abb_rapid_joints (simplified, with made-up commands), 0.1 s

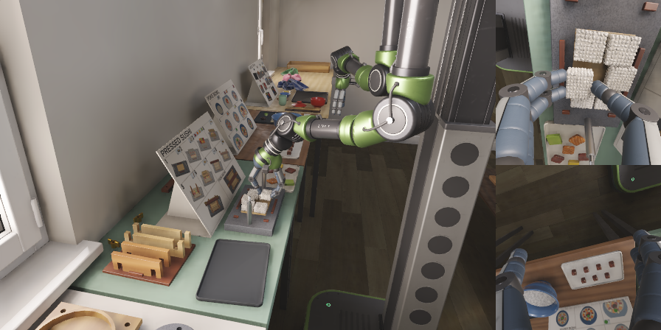R joints 63 -15 116 -24 -68 -141, 195 -543 1009, 0 0 -100, 16 99 0, 126, tips 0 -75 146, 12 74 147, -12 74 147. L joints -35 -10 88 -31 -48 -129, 397 51 870, 0 0 -100, 100 2 0, 27, tips 0 23 145, 12 -21 146, -12 -21 146. Torso joints 838. Base. Camera 198 1061 1428, 23 -88 -41, -97 -25 0
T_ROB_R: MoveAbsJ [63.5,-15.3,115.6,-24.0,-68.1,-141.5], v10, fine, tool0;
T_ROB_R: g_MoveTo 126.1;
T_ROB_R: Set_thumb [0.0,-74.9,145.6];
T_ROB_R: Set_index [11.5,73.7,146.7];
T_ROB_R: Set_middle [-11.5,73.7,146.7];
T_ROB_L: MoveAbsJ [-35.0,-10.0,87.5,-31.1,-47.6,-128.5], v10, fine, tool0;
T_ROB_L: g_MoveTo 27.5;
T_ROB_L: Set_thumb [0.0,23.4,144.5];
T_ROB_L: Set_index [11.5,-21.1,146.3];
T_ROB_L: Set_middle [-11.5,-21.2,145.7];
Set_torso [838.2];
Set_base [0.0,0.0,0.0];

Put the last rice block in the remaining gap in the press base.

T_ROB_R: Set_thumb [0.0,-74.8,145.6];
T_ROB_R: Set_index [11.5,73.6,146.8];
T_ROB_R: Set_middle [-11.5,73.6,146.8];
T_ROB_L: MoveAbsJ [-35.0,-9.7,86.2,-31.6,-46.8,-127.8], v60, fine, tool0;
T_ROB_L: g_MoveTo 12.9;
T_ROB_L: Set_thumb [0.0,17.4,143.0];
T_ROB_L: Set_index [11.5,-14.4,144.4];
T_ROB_L: Set_middle [-11.5,-16.7,144.5];
